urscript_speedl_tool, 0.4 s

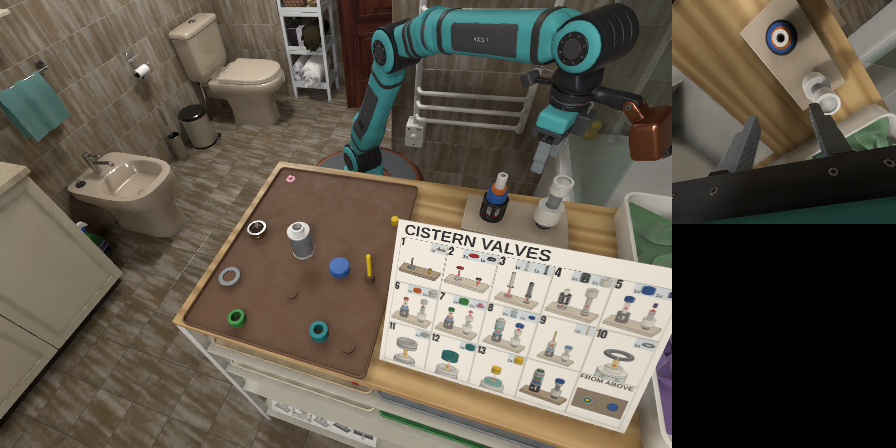R 361 488 568, 0 100 0, 73 0 68, 54. Base. Camera 737, -8 74 66, 99 11 0

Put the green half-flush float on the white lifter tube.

speedl(in_tool([0.101, -0.210, -0.028, 0.01, 0.00, 0.26]), a=5)
rq_move(129)
set_base([0.000, 0.000, 0.000])
